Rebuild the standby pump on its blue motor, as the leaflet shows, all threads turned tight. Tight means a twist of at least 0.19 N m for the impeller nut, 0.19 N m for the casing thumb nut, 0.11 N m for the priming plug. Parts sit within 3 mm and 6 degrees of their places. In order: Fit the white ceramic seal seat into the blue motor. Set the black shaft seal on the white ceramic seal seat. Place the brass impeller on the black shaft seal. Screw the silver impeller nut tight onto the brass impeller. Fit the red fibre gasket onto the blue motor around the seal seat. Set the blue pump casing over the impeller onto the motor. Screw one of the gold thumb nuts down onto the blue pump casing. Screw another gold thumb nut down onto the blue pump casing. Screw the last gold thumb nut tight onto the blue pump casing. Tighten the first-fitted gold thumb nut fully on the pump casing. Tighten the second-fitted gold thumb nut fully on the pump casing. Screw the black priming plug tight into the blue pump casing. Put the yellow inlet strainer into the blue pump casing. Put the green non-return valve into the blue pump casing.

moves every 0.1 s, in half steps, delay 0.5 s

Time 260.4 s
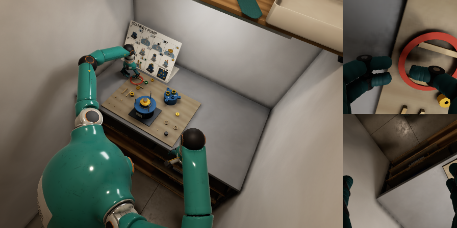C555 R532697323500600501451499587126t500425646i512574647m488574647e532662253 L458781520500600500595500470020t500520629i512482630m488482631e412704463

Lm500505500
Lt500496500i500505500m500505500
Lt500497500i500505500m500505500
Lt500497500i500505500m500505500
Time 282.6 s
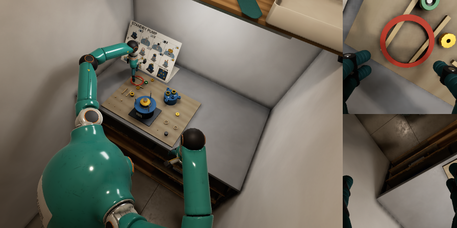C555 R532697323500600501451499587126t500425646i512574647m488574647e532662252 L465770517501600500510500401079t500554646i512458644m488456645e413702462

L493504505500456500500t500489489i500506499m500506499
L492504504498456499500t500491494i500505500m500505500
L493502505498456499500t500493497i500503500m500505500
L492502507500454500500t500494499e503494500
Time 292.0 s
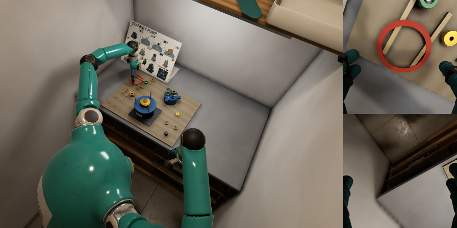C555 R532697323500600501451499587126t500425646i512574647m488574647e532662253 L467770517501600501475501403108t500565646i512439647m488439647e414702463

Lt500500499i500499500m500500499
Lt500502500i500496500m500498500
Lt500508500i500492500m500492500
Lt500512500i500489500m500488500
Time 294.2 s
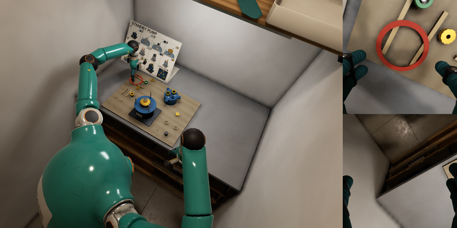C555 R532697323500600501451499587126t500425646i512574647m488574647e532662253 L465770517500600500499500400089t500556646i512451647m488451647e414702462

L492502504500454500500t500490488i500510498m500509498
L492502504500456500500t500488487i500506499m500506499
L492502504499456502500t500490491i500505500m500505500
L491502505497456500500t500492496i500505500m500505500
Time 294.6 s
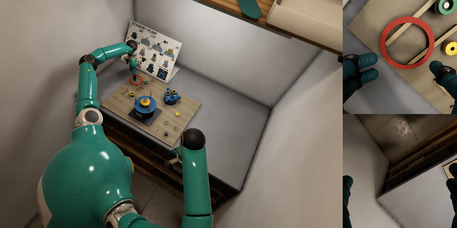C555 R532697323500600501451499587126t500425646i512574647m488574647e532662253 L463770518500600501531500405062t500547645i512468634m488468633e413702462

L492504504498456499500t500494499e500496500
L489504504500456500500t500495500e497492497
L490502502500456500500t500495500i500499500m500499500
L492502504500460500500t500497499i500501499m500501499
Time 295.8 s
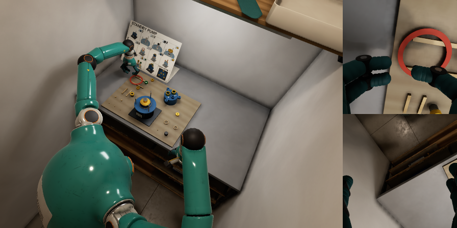C555 R532697323500600501451499587126t500425646i512574647m488574647e532662252 L458772520500600500591500459021t500521629i512483630m488482630e412701462

L500540500m500499500
L500530500
L500522500
L500514500
hold
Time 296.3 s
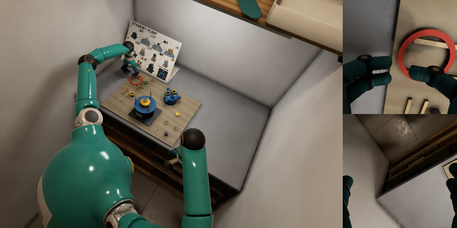C555 R532697323500600501451499587126t500425646i512574647m488574647e532662252 L458777520500600500591500459019t500519629i512483631m488483630e413703463

L500500500
Lt500496500i500504500m500504500
Lt500495500i500505500m500505500
hold
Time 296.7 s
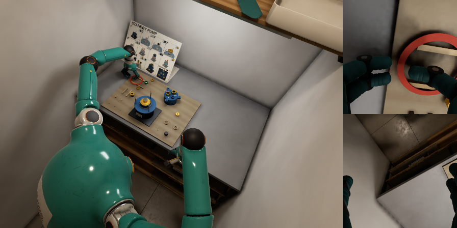C555 R532697323500600501451499587126t500425646i512574647m488574647e532662252 L458783520500600500591500459020t500519629i512482631m488482630e413705463

Lt500497500i500505499m500505500
Lt500497500i500505500m500505500
Li500505500m500505500
Lt500497500i500505500m500505500
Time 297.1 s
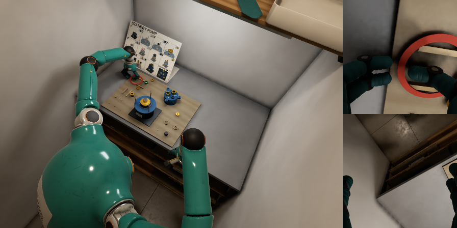C555 R532697323500600501451499587126t500425646i512574647m488574647e532662252 L458784520500600500591500459014t500516629i512485631m488484630e413705463

Lt500496500i500505500m500505500
Lt500496500i500504500m500505500
Lt500500499i500501499m500501499
Lt500499498i500502497m500502497
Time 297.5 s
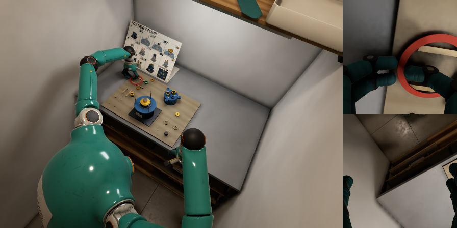C555 R532697323500600501451499587126t500425646i512574647m488574647e532662252 L458783520500600500591500459005t500513629i512490631m488490630e413705463

Lt500498498
L500500500t500497499i500503499m500503499
L500492500i500503499
L500484500
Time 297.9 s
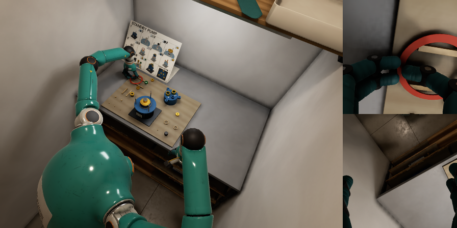C555 R532697323500600501451499587126t500425646i512574647m488574647e532662252 L458783520500600500591500459001t500511630i512493632m488492632e413705463

L500472500
L498466499
L500476500
L500490500
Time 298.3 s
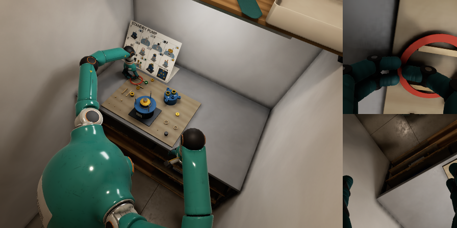C555 R532697323500600501451499587126t500425646i512574647m488574647e532662252 L458783520500600500591500459001t500511629i512494631m488493631e413705463

hold
hold
L497500500490500490500t500496498
L496498502483500479500
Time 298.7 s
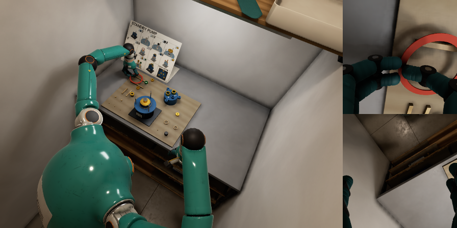C555 R532697323500600501451499587126t500425646i512574647m488574647e532662252 L458777520500600500591500459000t500511630i512494630m488494630e412703462

L496498502488500483500
hold
hold
L503508503497500495500
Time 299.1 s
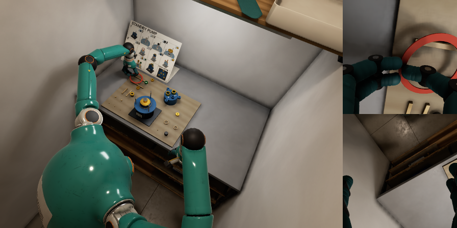C555 R532697323500600501451499587126t500425646i512574647m488574647e532662252 L458777520503600497591496459000t500511630i512495630m488494630e412703462

L503516505493500489500
L503520505493500492500
L502520504
L500518500
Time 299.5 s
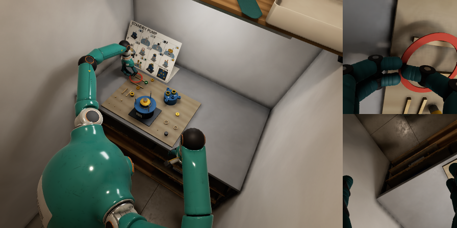C555 R532697323500600501451499587126t500425646i512574647m488574647e532662252 L457777520511599492591487460000t500510630i512494630m488494631e412704462

L498514499
hold
hold
hold
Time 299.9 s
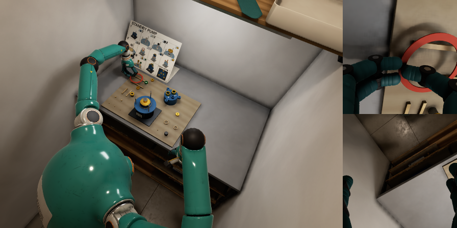C555 R532697323500600501451499587126t500425646i512574647m488574647e532662252 L458781521516598488590481460000t500510630i512494630m488494631e414707463

L500500500t500498498m500501499
Lt500503499i500495500m500495499
Lt500508500i500489501m500489500
Lt500510501i500487501m500488500
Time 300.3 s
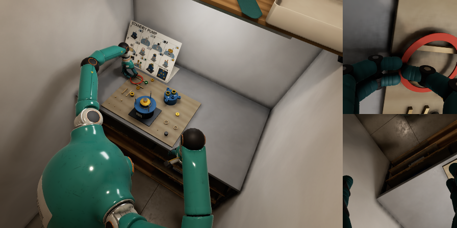C555 R532697323500600501451499587126t500425646i512574647m488574647e532662252 L458782521515598488590481460000t500510630i512494630m488494631e414707463

Lt500509502m500491501
Lt500507501
hold
Lt500502499
hold
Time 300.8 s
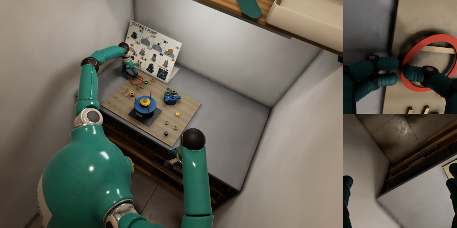C555 R532697323500600501451499587126t500425646i512574647m488574647e532662252 L458782521515598488590481460013t500517630i512486630m488486630e414707463

Lt500499499
L500496500
L500486500t500498500
L500476500t500498500
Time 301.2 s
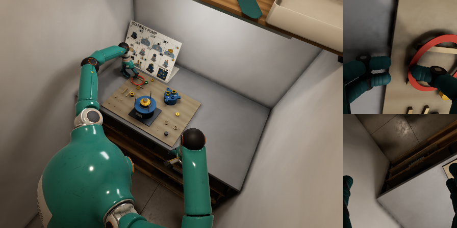C555 R532697323500600501451499587126t500425646i512574647m488574647e532662252 L458782521515598488590481460024t500523630i512481631m488481631e414707463

L500470500
L500476500t500499500
L500488500t500499500
hold
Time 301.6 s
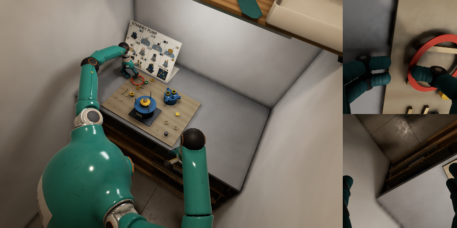C555 R532697323500600501451499587126t500425646i512574647m488574647e532662252 L458782521515598488590481460024t500522629i512481631m488481631e414707463

hold
hold
Lt500501501i500499501m500499501
Lt500508508i500491507m500491507
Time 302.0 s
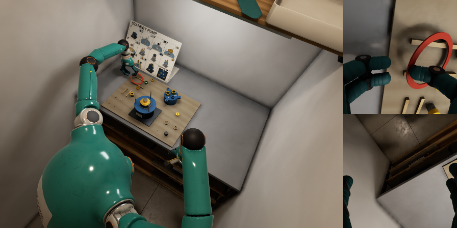C555 R532697323500600501451499587126t500425646i512574647m488574647e532662252 L458776521515598488590481460022t500521629i512481631m488481631e413705463

Lt500526517i500472516m500472516
Lt500543516i500458516m500458516
Lt500544508i500455508m500455508
Lt500528501
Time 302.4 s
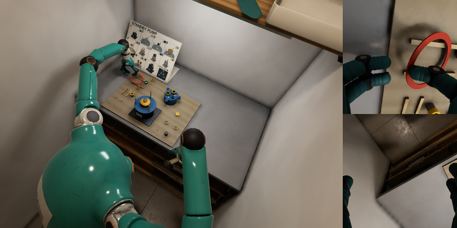C555 R532697323500600501451499587126t500425646i512574647m488574647e532662252 L458776521515598488590481460022t500520629i512481631m488481631e413705463

Lt500516498i500485498m500485498
Lt500506498
Lt500503499
L504498498503514500500t500495500i500505500m500505500
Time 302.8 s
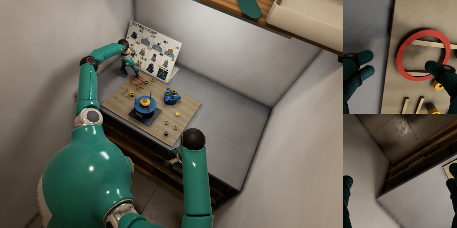C555 R532697323500600501451499587126t500425646i512574647m488574647e532662252 L458776521515598488590481460101t500559648i512441649m488441649e413705463

L512490494511554499500t500488500i500511500m500511500
L520484491520592498500i500511500m500511500
L523482488523608500500i500503500m500503500
L523482488522610502500t500500501i500501500m500501500e501488498
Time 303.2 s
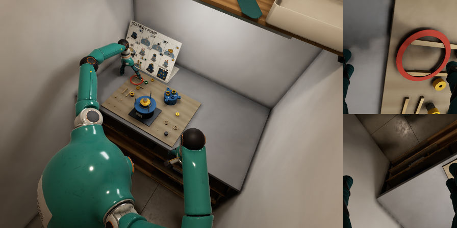C555 R532697323500600501451499587126t500425646i512574647m488574647e532662252 L458776521515598488590481460126t500574646i512427647m488427647e413705463

L524482489517612504500t500501499i500503499m500503499e507490498
L524482489516612505500t500499499i500503499m500503499e508490499
L524484486514612508500t500497499i500503500m500503500
L520484491509598508500t500498500
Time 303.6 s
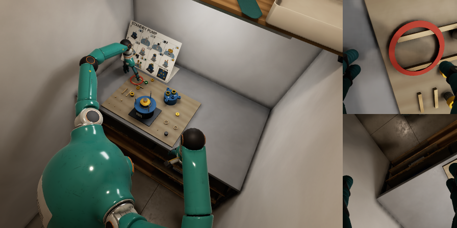C555 R532697323500600501451499587126t500425646i512574647m488574647e532662252 L462774519510599493553488416108t500563646i512438647m488438647e413704463

L512492494505556504500t500501500m500501500
L504498498502518501500t500499500i500502500m500501500
Lt500495501i500504501m500504501
Lt500499500i500500499m500499500
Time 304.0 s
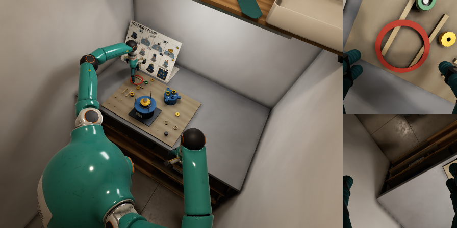C555 R532697323500600501451499587126t500425646i512574647m488574647e532662253 L467770517502600499473500404105t500562646i512440646m488440647e414702463

Li500498500
Lt500505500i500495500m500495500
Lt500507501i500495501m500494501
Lt500510500i500489500m500493500
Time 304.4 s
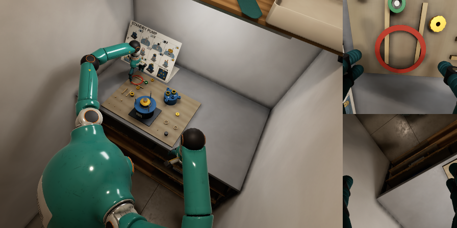C555 R532697323500600501451499587126t500425646i512574647m488574647e532662253 L468769516500600501450501413102t500560646i512442647m488441647e415702463

Lt500510499i500493500m500492500
hold
Lt500503500i500495500m500495500
Lt500501500m500496499
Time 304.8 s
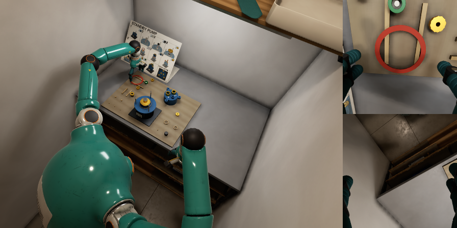C555 R532697323500600501451499587126t500425646i512574647m488574647e532662253 L468769516500600501450501413109t500564646i512438647m488438647e415702463

hold
L499500502500494500500t500494500i500506500m500505500
L496502502500478500500t500488500i500512500m500512500
L492502504500462500500t500488500m500512500
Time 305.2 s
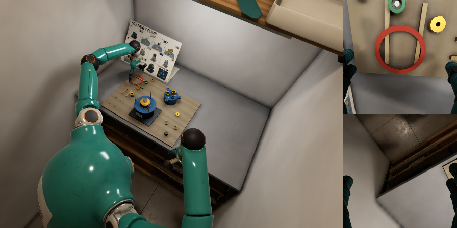C555 R532697323500600501451499587126t500425646i512574647m488574647e532662253 L468769516500600501450501413126t500573645i512431647m488430647e415702463

L489502504500456500500t500491499i500510499m500510499
L492502504498456499500t500494499i500510499m500511499
L492504504498456499500t500495500i500511500m500511500
L492502504500456500500t500495500i500511500m500512500
L492502504500456500500t500493500i500512497m500513495
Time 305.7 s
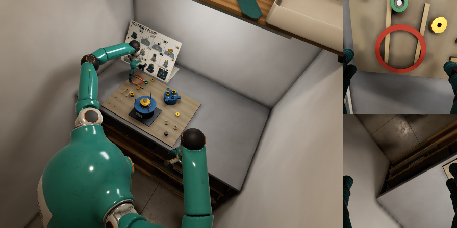C555 R532697323500600501451499587126t500425646i512574647m488574647e532662253 L468769516500600501460501408113t500565646i512435647m488436647e415702463

L492502504500454500500t500492500i500512494m500512491
L489502504499454502500t500491500i500513488m500514485
L489502504497456500500t500491498i500512487m500512489
L492504504498456499500t500491494i500511490m500511493
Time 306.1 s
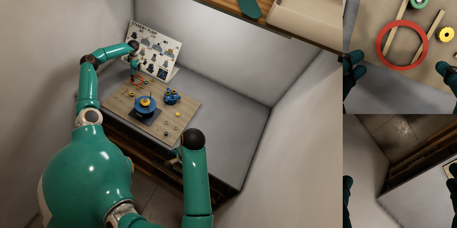C555 R532697323500600501451499587126t500425646i512574647m488574647e532662253 L466770517501600501492501400092t500557645i512447647m488449646e414702463

L492504504500456500500t500491491i500510495m500510498
L492502504500456500500t500489487i500509498
L491502505500456500500t500489489i500506499m500506499
L491502505500456500500t500491493i500505499m500506499
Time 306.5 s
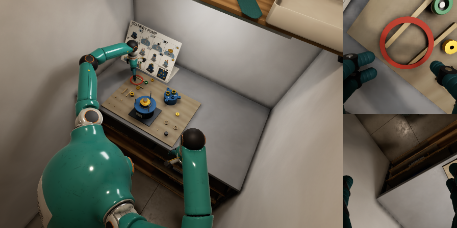C555 R532697323500600501451499587126t500425646i512574647m488574647e532662253 L464770518500600501522501402069t500549645i512462641m488464638e414702462

L490504502499456502500t500494498i500505500
L490504502499456502500t500495500m500503500
L492504504500456500500t500494500
L491502505500456500500t500496500i500500499
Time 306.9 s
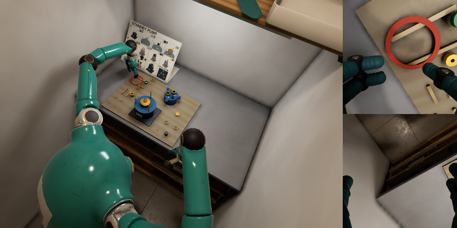C555 R532697323500600501451499587126t500425646i512574647m488574647e532662253 L462771519501600500556500417041t500534634i512476631m488477631e413702462

L492502504500462500500t500496498i500501499m500502499
L496500502500478500500t500496500i500501500m500500501
L500500500t500499499m500501499
Lt500500501i500500501m500499501
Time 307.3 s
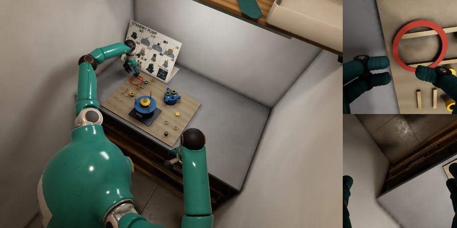C555 R532697323500600501451499587126t500425646i512574647m488574647e532662253 L460771520500600500580500440028t500526630i512481631m488482630e412702462

Lt500499500m500500499
L500506500t500499500m500499500e504496501
L500526500t500498500e506500502
L502542501
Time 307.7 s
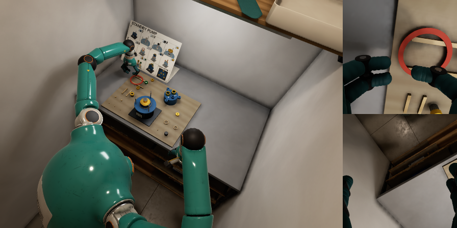C555 R532697323500600501451499587126t500425646i512574647m488574647e532662253 L458772520500600500591500459022t500522629i512482630m488483630e412702462

L500546500
L500540500
L500530500
L500520500
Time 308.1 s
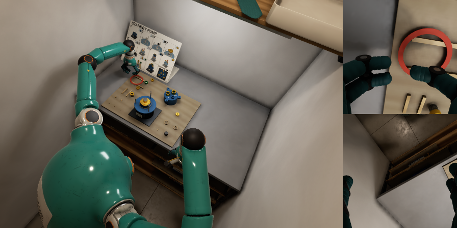C555 R532697323500600501451499587126t500425646i512574647m488574647e531662252 L459773520500600500591500459021t500521629i512482631m488482630e412702462

L500510500
hold
hold
Lt500495501i500505500m500504501
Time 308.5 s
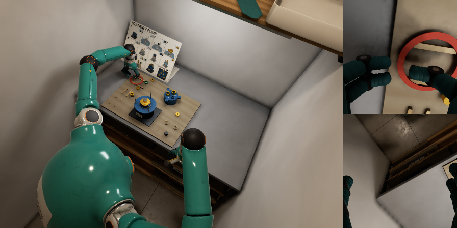C555 R532697323500600501451499587126t500425646i512574647m488574647e531662252 L459782520500600500591500459020t500519629i512482631m488482630e414705463

hold
Lt500496500i500505500m500505500
Lt500496500i500505500m500505500
Li500505500m500505500
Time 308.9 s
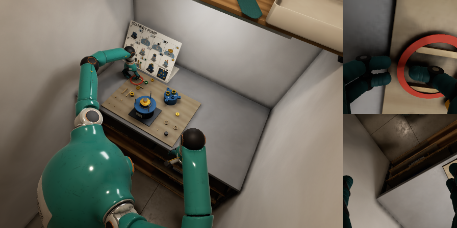C555 R532697323500600501451499587126t500425646i512574647m488574647e531662252 L459784520500600500591500459020t500519629i512482631m488482630e414705463

Lt500497500i500505500m500505500
Lt500496500i500505500m500505500
Lt500496500i500505500m500505500
Lt500500499i500501499m500501499
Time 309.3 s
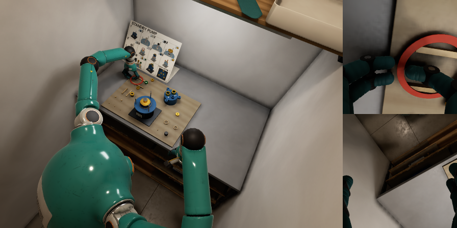C555 R532697323500600501451499587126t500425646i512574647m488574647e531662252 L459784520500600500591500459010t500514630i512487631m488487631e414705463

Lt500498498i500503498m500502498
L500498500t500497497i500503497m500503497
L500490500
L500482500
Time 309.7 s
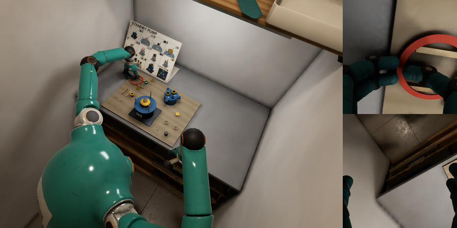C555 R532697323500600501451499587126t500425646i512574647m488574647e531662252 L459784520500600500591500459002t500511630i512492632m488492632e414705463

L500470500m500503499
L500468500
L500480500
hold
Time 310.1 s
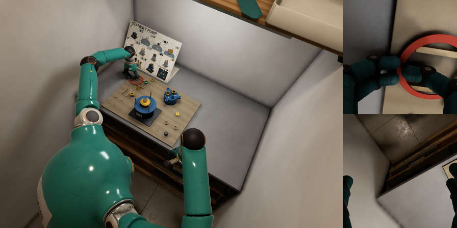C555 R532697323500600501451499587126t500425646i512574647m488574647e531662252 L459783520500600500591500459001t500511629i512493630m488492630e414705463

hold
L499498502494500488500
L496494502489500476500
L495496503491500482500
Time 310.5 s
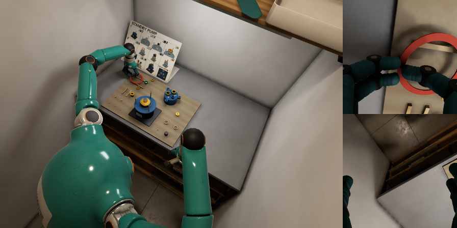C555 R532697323500600501451499587126t500425646i512574647m488574647e531662252 L459777520500600500591500459001t500511629i512493630m488493630e413703463

L499498502
hold
hold
L498510499501500498500
